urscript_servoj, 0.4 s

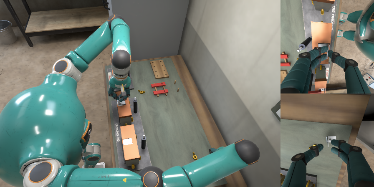R joints 118 40 -76 29 -79 96 -86, 688 -201 84, -3 14 -99, 22 -97 -15, 20, tips 0 -19 145, 12 18 147, -12 17 146. L joints 129 68 -66 129 -54 95 -81, 316 117 171, -11 0 -99, -99 -10 11, 0, tips 0 8 145, 12 -6 146, -12 -6 146. Torso joints 388. Base. Camera 350 -397 854, 8 61 -79, 99 -11 1
servoj([2.0608, 0.7007, -1.3178, 0.5143, -1.3728, 1.6735, -1.5067]) # right
rq_move(216) # right
set_thumb([0.000, -0.019, 0.145]) # right
set_index([0.012, 0.018, 0.147]) # right
set_middle([-0.012, 0.017, 0.146]) # right
servoj([2.2448, 1.1910, -1.1450, 2.2444, -0.9441, 1.6581, -1.4156]) # left
rq_move(255) # left
set_thumb([0.000, 0.008, 0.145]) # left
set_index([0.012, -0.006, 0.146]) # left
set_middle([-0.012, -0.006, 0.146]) # left
set_torso([0.388])
set_base([0.000, 0.000, 0.0000])

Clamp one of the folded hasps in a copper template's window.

rq_move(215) # right
set_thumb([0.000, -0.019, 0.146]) # right
set_middle([-0.012, 0.018, 0.147]) # right
servoj([2.2338, 1.1865, -1.1516, 2.2606, -0.9665, 1.6467, -1.4019]) # left
set_thumb([0.000, -0.007, 0.138]) # left
set_index([0.012, 0.006, 0.141]) # left
set_middle([-0.012, 0.005, 0.141]) # left
set_base([0.000, 0.000, 0.0001])
